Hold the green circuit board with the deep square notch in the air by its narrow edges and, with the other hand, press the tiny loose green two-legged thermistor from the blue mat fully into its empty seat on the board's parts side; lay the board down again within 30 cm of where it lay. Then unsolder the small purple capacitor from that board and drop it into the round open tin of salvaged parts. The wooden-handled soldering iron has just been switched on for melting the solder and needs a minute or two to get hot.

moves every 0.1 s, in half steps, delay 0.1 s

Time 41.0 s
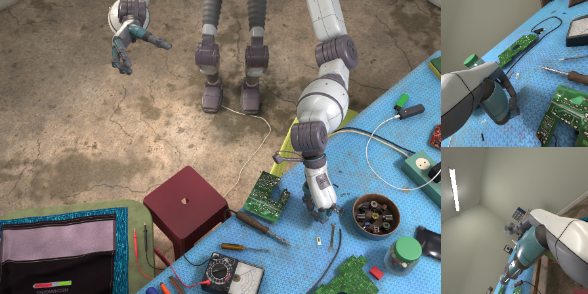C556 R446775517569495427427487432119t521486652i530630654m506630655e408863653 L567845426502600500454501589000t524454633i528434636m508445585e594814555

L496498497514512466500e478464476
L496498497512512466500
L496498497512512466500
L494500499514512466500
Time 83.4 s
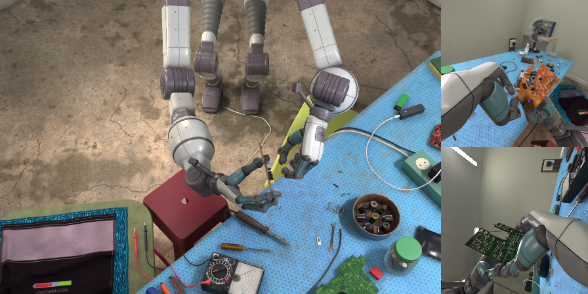C556 R533811437583447517515492401099t522497654i530621655m506612654e460859564 L544805443443580483485509598003t524459634i527425635m509446592e602845553

L525480521490522478500
L516488513494514487500
hold
hold
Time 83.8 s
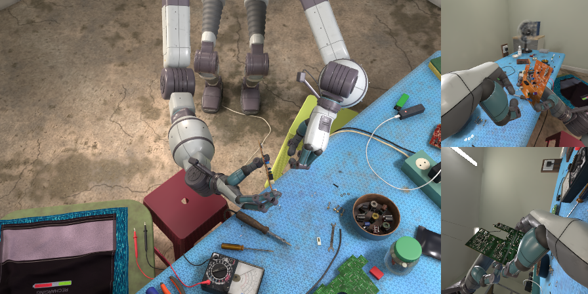C556 R533811437583447517515492401099t522497654i530621655m506612654e461859564 L547802446450586485497516599003t524459634i527425635m509446592e607842554

L500500498500500500500
hold
L500498500t500504505i499495506m499500505
Lt500517515i497478517m499495525
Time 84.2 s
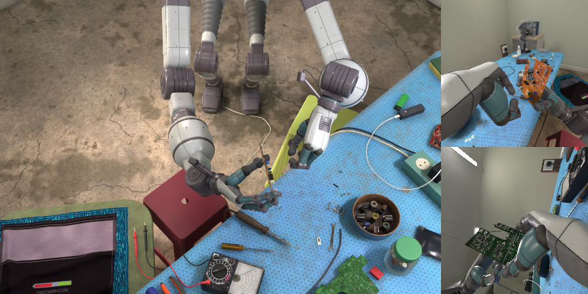C556 R533811437583447517515492401099t522497654i530621655m506612654e461859564 L547802446450586485497516599004t524459634i526425636m509446593e607842553

Lt499537520i499460519m497469551
Lt498546512i503456509m497442552
Lt500531504i506473501m499433532
Lt498518498m501462512
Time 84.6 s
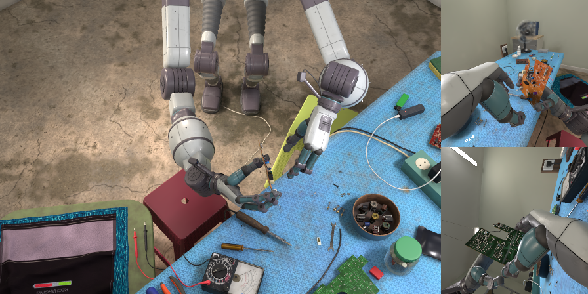C556 R533811437583447517515492401099t522497654i530621655m506612654e461859564 L547802446450586485497516599090t523501654i526379655m505404651e607842553

Lt498509498i502495499m501480500
Lm500491499
Lm500493499
L501498504498502498500t500493501i500505501m500503500
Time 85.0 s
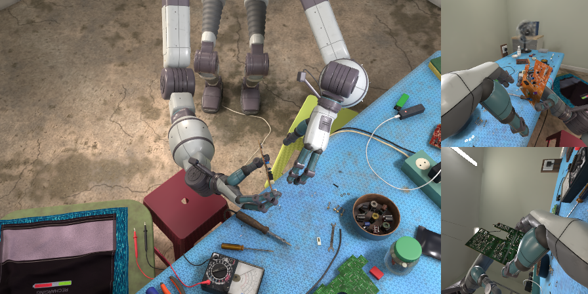C556 R533811437583447517515492401099t522497654i530621655m506612654e461859564 L547802446450586485497516599119t521514652i529371654m506371654e607842553

L498490520494510487500t500489501i500509501m500509500
L496480536490518478500t500487501i500511501m500512500
Rt502530501i499473502m500494500 L494474544487524473500t500489500i500510500m500511500
L494476544487526473500t500490500i500510500m500511500
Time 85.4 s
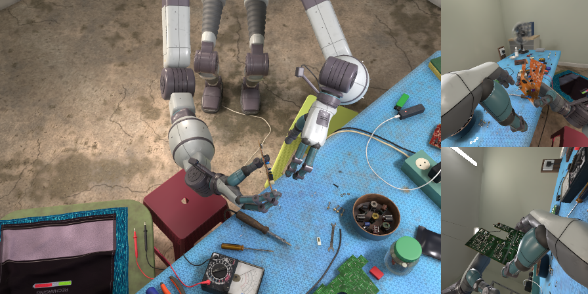C556 R533811437583447517515492401099t522497654i530621655m506612654e461859564 L547800451459590484507521597099t521501653i529382655m506381654e611839554

L495478542488524474500t500490500i500510500m500511500
L494478544488524474500t500489500i501511500m500511500
L496476544488524474500t500489500i501511500m500511500
L494476544488524474500t500489500i500511500m500511500
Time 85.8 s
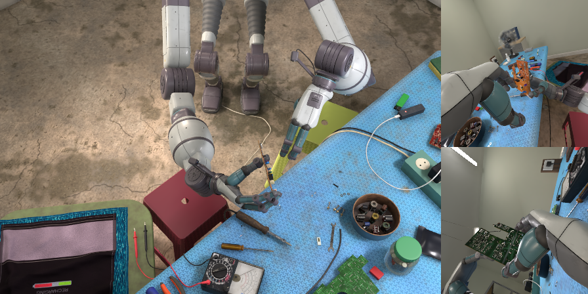C556 R533811437583447517515492401099t521497654i530621655m505612654e461859564 L547795460475595480529527592072t521488653i530396655m506395654e616835554

L493478541488524474500t500490500i500510500m500511500
L491480539488526474500t500491500i500510500m500511500
L489484528488526474500t500493500i500505500m500505500
L485488518488524476500t500498500i500504500m500504500
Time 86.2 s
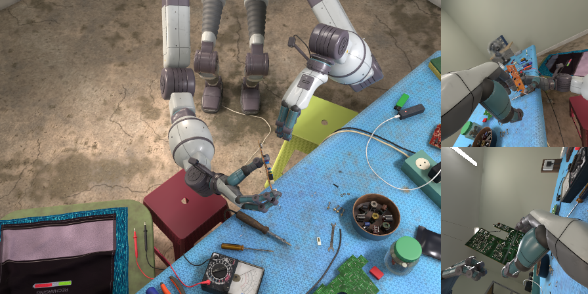C556 R533811437583447517515492401099t521497654i530621655m505612654e461859564 L545791468490596474551527582047t521476653i530409655m506409654e620829553

L479494506488524476500t500498500
L474500497488524474500i500503500
L473500493488524474500t500497500i500504500m500502500
L473500493488524474500t500501500i500500499m499500500
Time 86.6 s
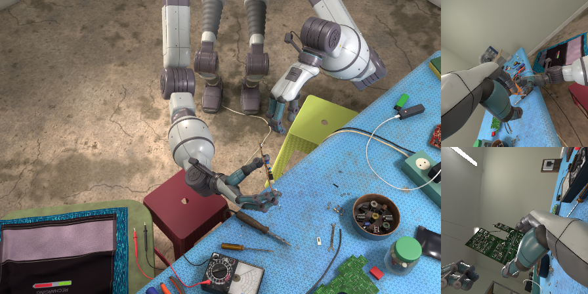C556 R533811437583447517515492401099t521497654i530621655m505612654e461859564 L541790469504594466569522569041t521474653i530412655m506412654e620825551

L475500493488524474500t500499500i500499500
L475500493488524476500i500498500m500499500
L475502491486524475500t500499500
L475502491487524473500
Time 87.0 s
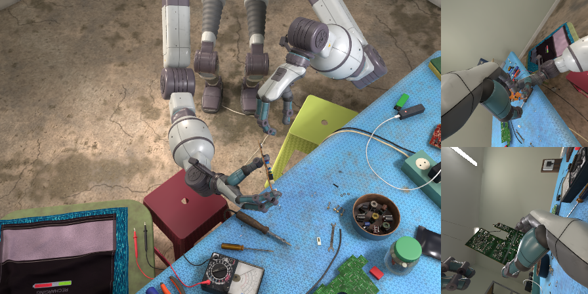C556 R533811437583447517515492401099t521497654i530621655m505612654e461859564 L536789467515588456583513554041t521473653i530412655m506412654e618820548

L477504490487524473500
L478504486486524475500
L478508484488524476500
L479508482488524474500
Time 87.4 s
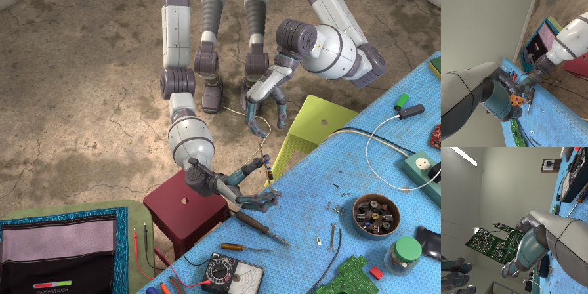C556 R533811437583447517515492401099t521497654i530621655m505612654e461859564 L532790464523579443593500537041t521473653i530412655m506411654e616817546

L479508482487524473500
L480508484486522475500
L483510483490520478500
L487510483491518480500
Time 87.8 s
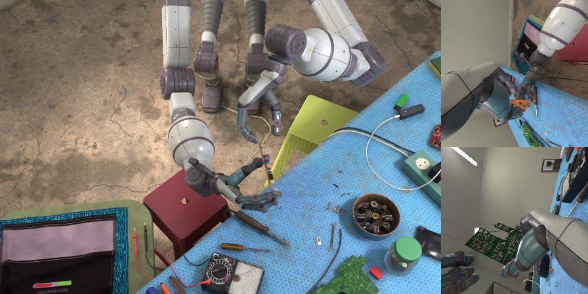C556 R533811437583447517515492401099t521497654i530621655m505612654e461859564 L527792459527567431596483521041t521473653i530412655m506411654e615814544

L492512486494512489500
L498510489
L502508490
L499506492500500500500
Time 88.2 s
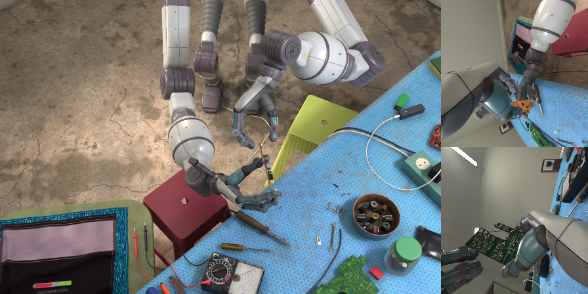C556 R533811437583447517515492401099t521497654i530621655m505612654e461859564 L526793456527564428596478516041t521473653i530412655m506411654e614814544

L501504496
L500504498
L500502498
hold
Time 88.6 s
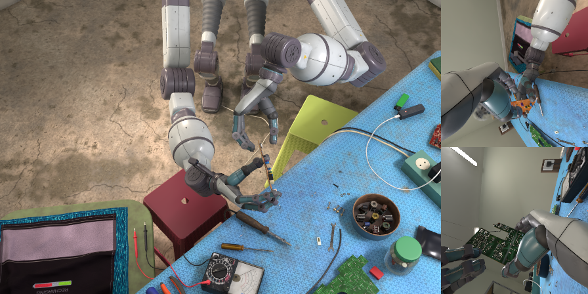C556 R533811437583447517515492401099t521497654i530621655m505612654e461859564 L526794455527564428596478516041t521473653i530412655m506411654e614814544

hold
hold
L503504494t500496500i500504500m500503500
L504512487t500495500i500505500m500505500
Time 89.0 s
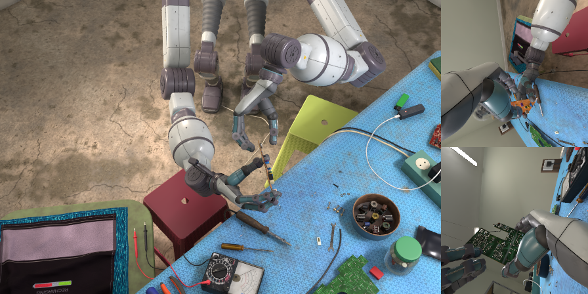C556 R533811437583447517515492401099t521497654i530621655m505612654e461859564 L526794455527564428596478516041t521473653i530412655m506411654e614814544

L508518479t500495500i500505500
Rt501530501m502494500 L509522475t500496500i500504500m500505500
L509524471t500498500i500502500m500501500
L511526472t500496499i500503499m500501499
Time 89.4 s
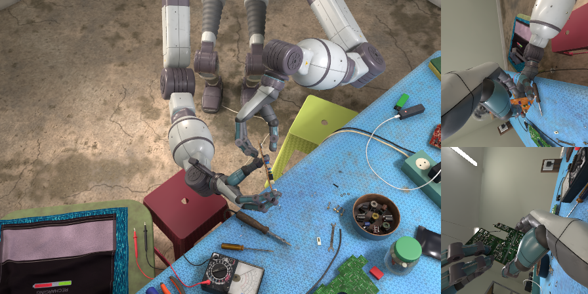C556 R533811437583447517515492401099t521497654i530621655m506612655e461859564 L528799450527564428596478516029t521467653i530418655m506418654e614816545

L511526473t500499500i500501500m500501500
L511524473t500498500i500502500
L508518479t500498500i500502500
L505514483t500501500i500499500m500499500
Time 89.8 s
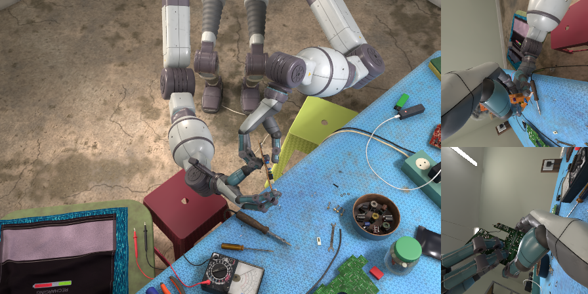C556 R533811437583447517515492401099t520497654i530621655m507612655e461859564 L530804444527564428596478517025t522464653i530420654m506418654e614818545

L504510489t500501500m499500500
L504508491
L503506492m500501500
Rt503530501i498474501m500494500 L501506494
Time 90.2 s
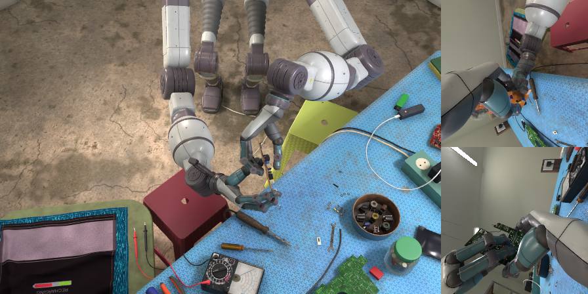C556 R533811437583447517515492401099t520497654i530621655m507612655e461859564 L531806442527564428596478517026t522465653i530419654m505418654e614818545

L501504496
L501502496
hold
L500500500
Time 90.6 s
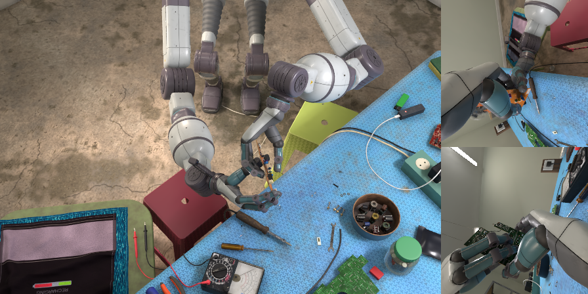C556 R533811437583447517515492401099t521496653i530620655m506611655e461859564 L531807441527564428596478517026t522465653i530419654m506419654e614819545

hold
hold
Rt504531501i498475502 L502502500t500499500i500501500m500501500
L504504501m500500501
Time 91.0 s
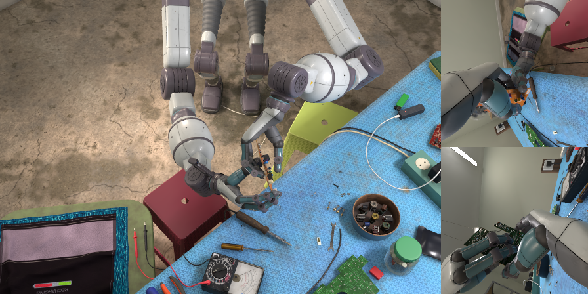C556 R533811437583447517515492401099t521496653i530620655m506611655e461859564 L531807441527564428596478517026t522465653i530419654m506419654e614819546

Lt500497500i500502500m500501500
Lt500500501i500501500m500501500
Lt500501500
Lt500497499i500502499m500502499
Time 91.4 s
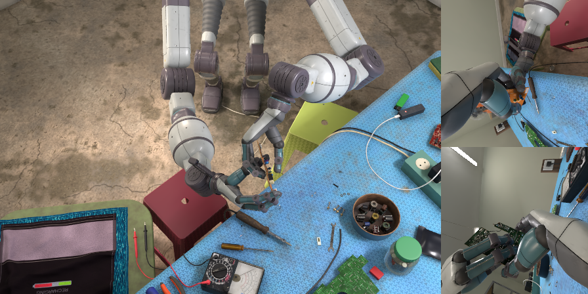C556 R533811437583447517515492401099t522497653i529620655m506612655e461859564 L532807441527564428596478517023t522464653i530420654m506420654e614819546

Lt500498500i500501500m500501500
Lt500499500
Lt500497499i500501500m500501500
Lt500496499i500502500
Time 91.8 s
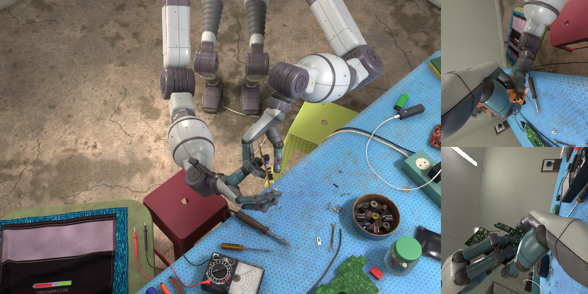C556 R533811437583447517515492401099t522497653i529620655m506612655e461859564 L532807441527564428596478517020t522461653i530421654m506421654e614819546

Rt501530501i499474502
Lm500501500
Lt499502501i500501500m500502500
Lt499499501i500504500m500504500
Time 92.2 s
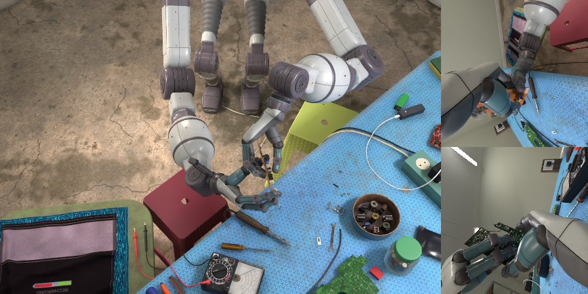C556 R533811437583447517515492401099t522497653i529620655m506612655e461859564 L532807441527564428596478517015t522458652i530423654m506422654e614819546

Lm500504500
Lt500496500i500502500m500499500
Lt500496500i500498500m500499500
Lt500499500i500502500m500501500
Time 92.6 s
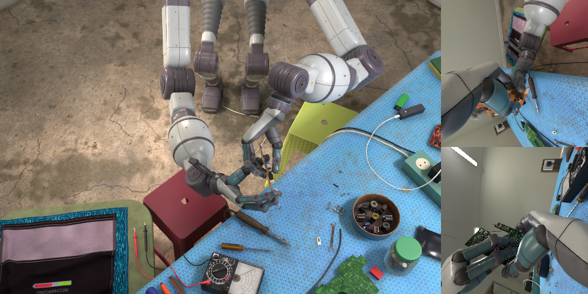C556 R533811437583447517515492401099t522497653i529620655m506612655e461859564 L532807441527564428596478517013t521457653i530425655m506424654e614819546

Lt501496499i500505499m500503500
Li500506498m500504499
Lt501495498i500506498m500504499
hold
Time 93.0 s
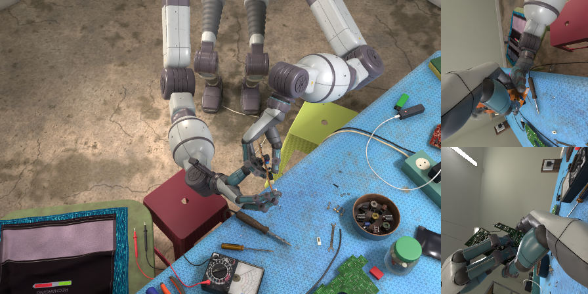C556 R533811437583447517515492401099t522497653i529620655m506612655e461859564 L532807441527564428596478517011t521457653i530426654m506425654e614819546

hold
hold
Lm500502499
Rt501530501i500474502
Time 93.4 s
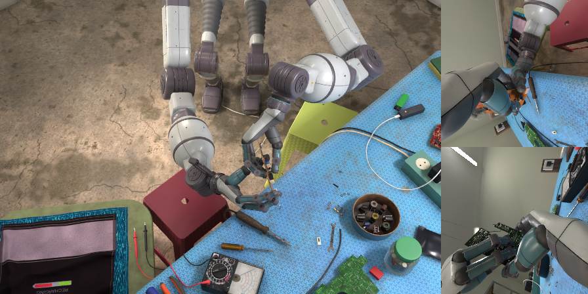C556 R533811437583447517515492401099t522497653i529620655m506612655e461859564 L532807441527564428596478517010t521457653i530426654m506426655e614819546

hold
Lt500495499
hold
hold
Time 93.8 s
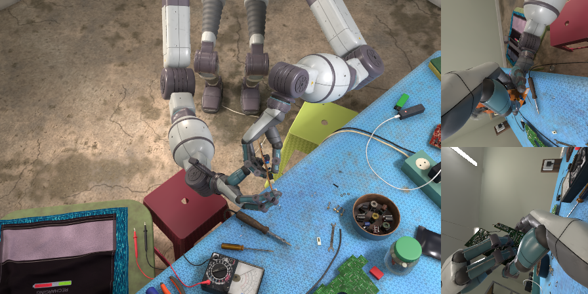C556 R533811437583447517515492401099t521497653i530620655m506612655e461859564 L532807441527564428596478517011t521457653i530426654m506426654e614819546

hold
hold
hold
hold
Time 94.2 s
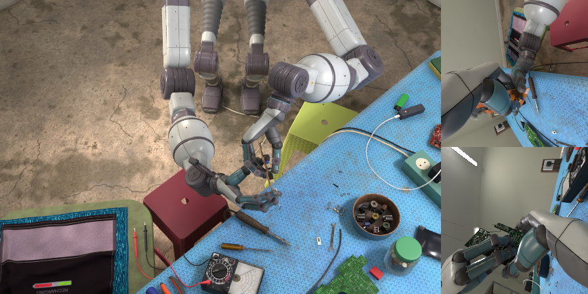C556 R533811437583447517515492401099t521497653i530620655m506612655e461859564 L532807441527564428596478517011t521457653i530426654m506426654e614819546

hold
hold
hold
hold
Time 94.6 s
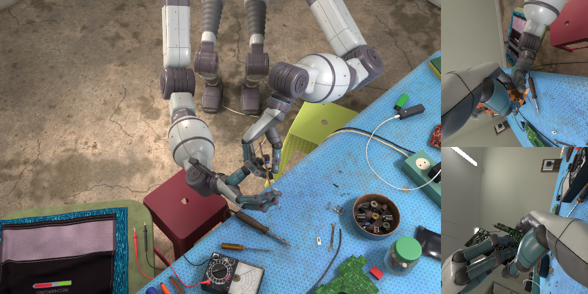C556 R533811437583447517515492401099t521497653i530620655m506612655e461859564 L532807441527564428596478517011t521457653i530426654m506426654e614819546

hold
hold
hold
hold
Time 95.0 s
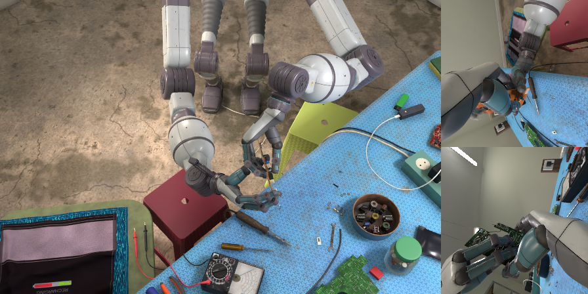C556 R533811437583447517515492401099t521497653i530620655m506612655e461859564 L532807441527564428596478517011t521457653i530426654m506426654e614819546

Lm500503499
hold
Rt503530502m500494500
hold
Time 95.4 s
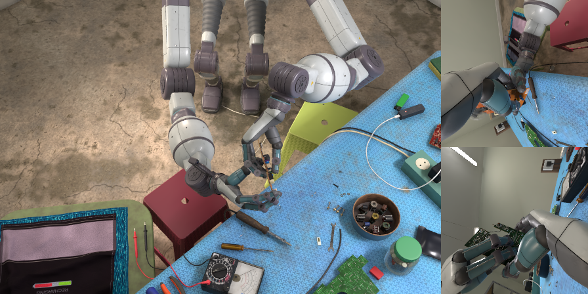C556 R533811437583447517515492401099t521497653i530620655m506612655e461859564 L532807441527564428596478517010t521457653i530426654m506426654e614819546

hold
hold
Li500504499
hold
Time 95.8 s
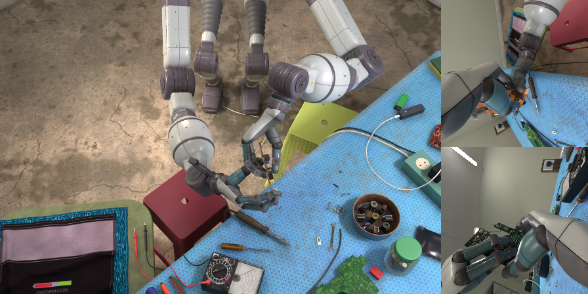C556 R533811437583447517515492401099t521496653i530620655m506611655e461859564 L532807441527564428596478517010t521457653i530426654m506426654e614819546

hold
hold
hold
hold
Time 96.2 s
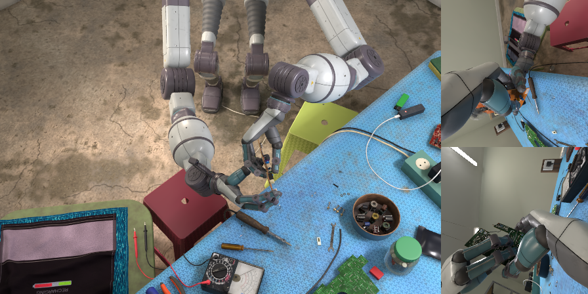C556 R533811437583447517515492401099t521496653i530620655m506611655e461859564 L532807441527564428596478517011t521457653i530426654m506426654e614819546

hold
hold
hold
hold
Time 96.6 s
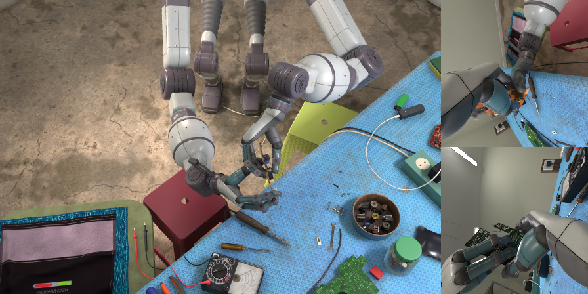C556 R533811437583447517515492401099t521496653i530620655m506611655e461859564 L532807441527564428596478517011t521457653i530426654m506426654e614819546

hold
hold
hold
Rt504530502m500495500
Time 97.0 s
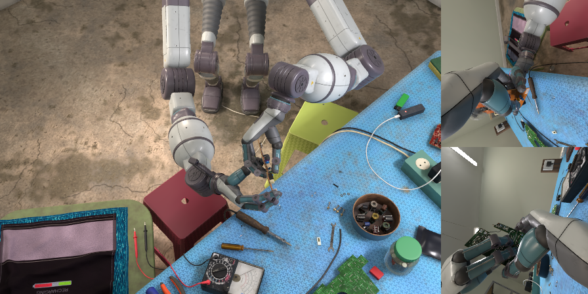C556 R533811437583447517515492401099t521496653i530620655m506611655e461859564 L532807441527564428596478517011t521457653i530426654m506426654e614819546

hold
hold
hold
hold
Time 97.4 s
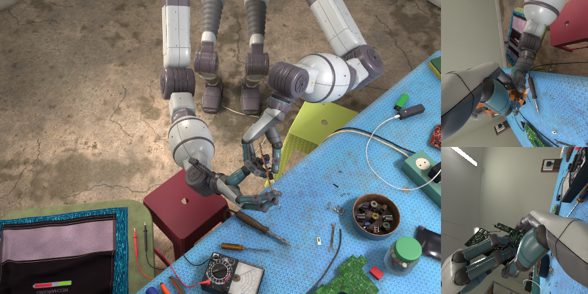C556 R533811437583447517515492401099t522496654i530620655m505611655e461859564 L532807441527564428596478517011t521457653i530426654m506426654e614819546

hold
hold
hold
hold
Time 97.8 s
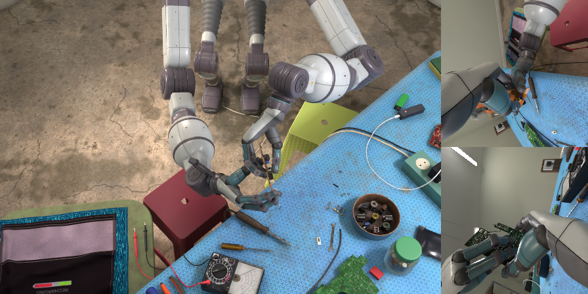C556 R533811437583447517515492401099t522496654i530620655m505611655e461859564 L532807441527564428596478517011t521457653i530426654m506426654e614819546

hold
Li499504499
Lt500495499
hold
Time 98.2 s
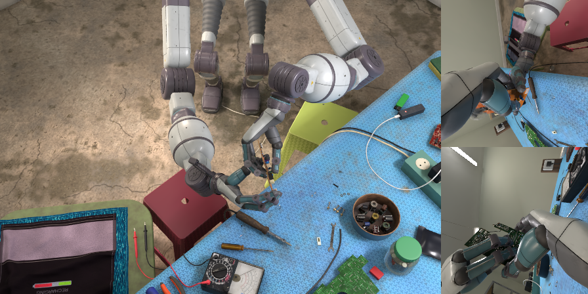C556 R533811437583447517515492401099t522496654i530620655m505611655e461859564 L532807441527564428596478517011t521457653i530426655m505426654e614819546

hold
hold
hold
hold
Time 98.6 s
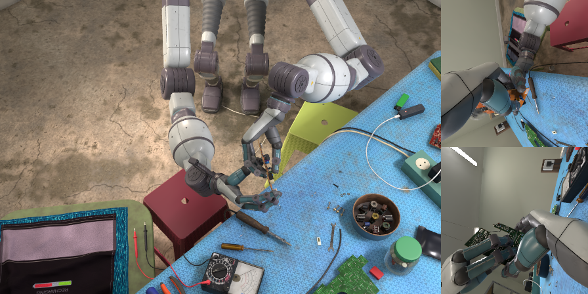C556 R533811437583447517515492401099t522496654i530620655m505611655e461859564 L532807441527564428596478517011t521457653i529426655m505426654e614819546

hold
Rt502530501m501495500
hold
hold
